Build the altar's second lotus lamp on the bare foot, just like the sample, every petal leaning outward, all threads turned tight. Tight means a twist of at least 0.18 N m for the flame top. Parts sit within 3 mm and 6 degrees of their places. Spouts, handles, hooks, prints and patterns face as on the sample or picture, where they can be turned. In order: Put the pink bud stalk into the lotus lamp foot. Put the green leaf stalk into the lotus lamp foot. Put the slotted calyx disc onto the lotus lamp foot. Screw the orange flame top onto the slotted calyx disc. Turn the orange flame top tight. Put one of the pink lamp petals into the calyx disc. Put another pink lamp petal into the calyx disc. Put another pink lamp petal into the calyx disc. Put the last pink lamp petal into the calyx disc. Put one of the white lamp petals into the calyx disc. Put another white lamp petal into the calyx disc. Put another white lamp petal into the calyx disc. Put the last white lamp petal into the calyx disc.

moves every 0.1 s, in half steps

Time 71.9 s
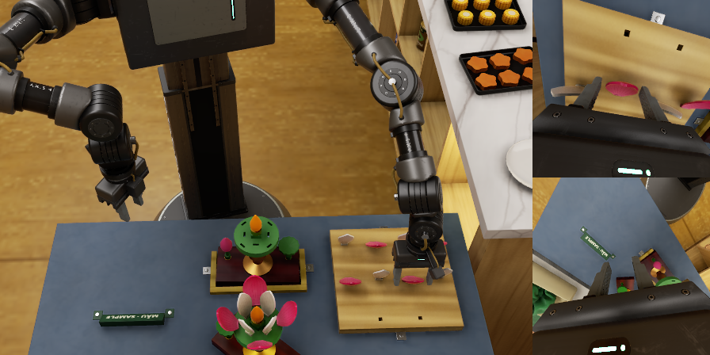C551 R424781457501600500549499587038e369686459 L583838444501599488400501498067e567736504

L500500500
hold
hold
hold
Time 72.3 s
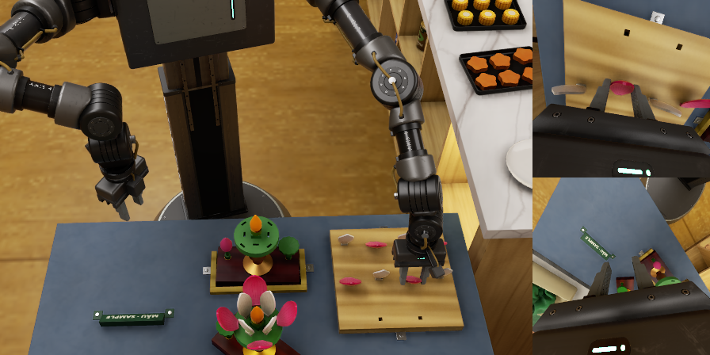C551 R424781457501600500549499587038e369686459 L583838445501599488400501498037e568736504

hold
hold
L500504500500500500495
hold
hold
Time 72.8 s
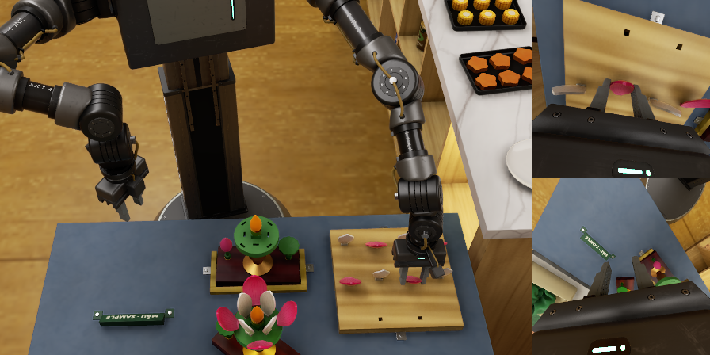C551 R424781457501600500549499587038e369686459 L583838445501599488400501499037e568736504

hold
hold
L501484496
L499460496
L493430492
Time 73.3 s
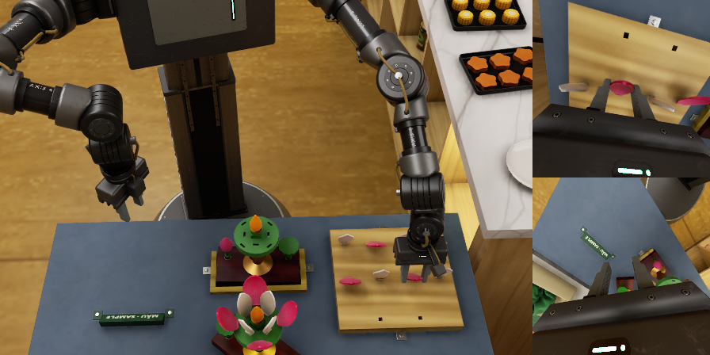C551 R425781457501600500549499587038e369686459 L583833444501599488400501499037e570733504

L479414493500504502500
L453414498500510502500
L427428505500516502500
L408442507500522502500
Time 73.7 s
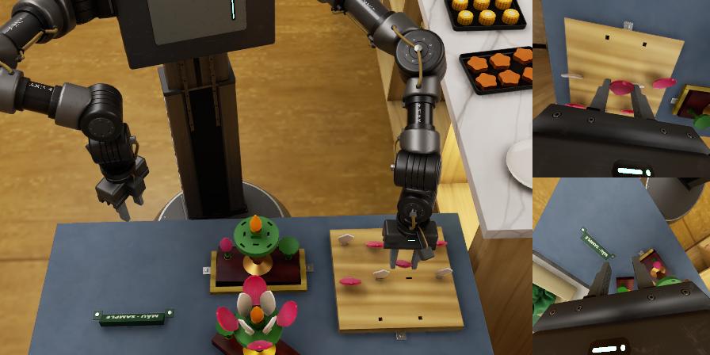C551 R425781457501600500549499587038e369686459 L574818444499599488400500505037e577720506

L398450506500524502500
L394456507500524502500
L396458508500524502500
L395458510499524504500
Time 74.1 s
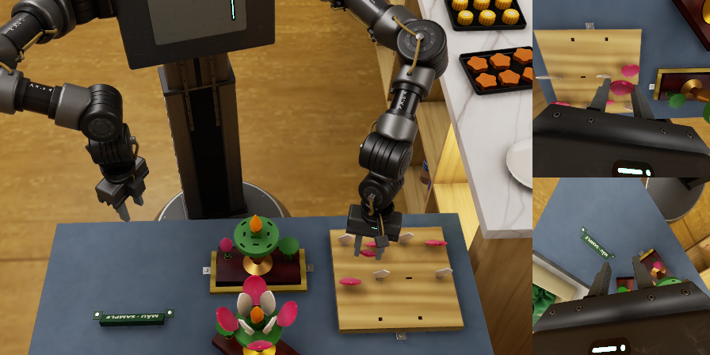C551 R424781457501600500549499587038e369686459 L550807445496599487403499524037e577713505

L394454507497524503500e476466478
L397456510498524502500
L398456508498524502500
L396456508498524502500
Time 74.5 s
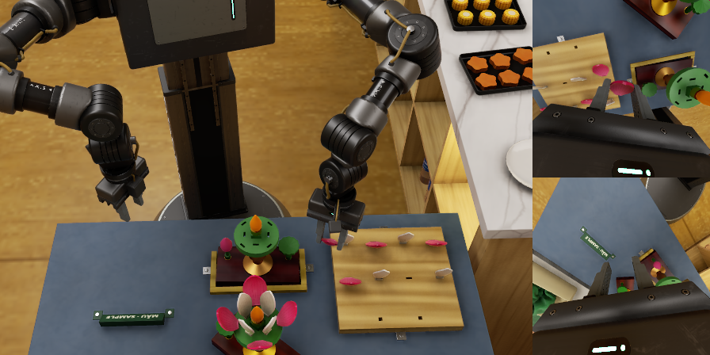C551 R425781457501600500549499587038e369686459 L529798447492599486409499540037e571707501

L396456506497524503500
L398458508498524502500
L396456508498524502500
L395456510498524502500
